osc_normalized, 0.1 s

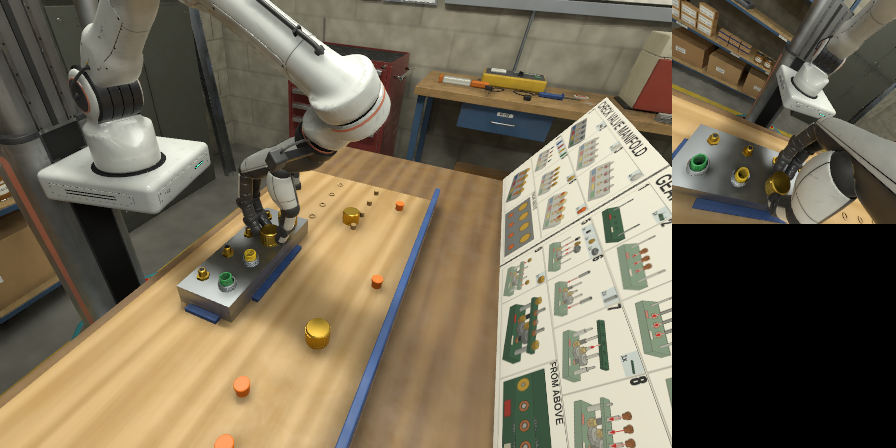R 517 -239 78, -2 -2 -100, -87 50 0, 30, tips 21 41 176, 34 92 178, 9 92 178, -15 61 79, -31 60 72. Base. Camera 694 -723 454, -10 81 -58, 99 16 6

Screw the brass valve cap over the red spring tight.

[0.001, -0.003, -0.001, 0.001, 0.007, -0.247, 0.78, -0.002, -0.030, 0.012, 0.002, 0.009, 0.004, 0.002, 0.010, 0.008, 0.000, 0.000, 0.000, 0.000, 0.000, 0.000, 0.000, 0.000, 0.000]
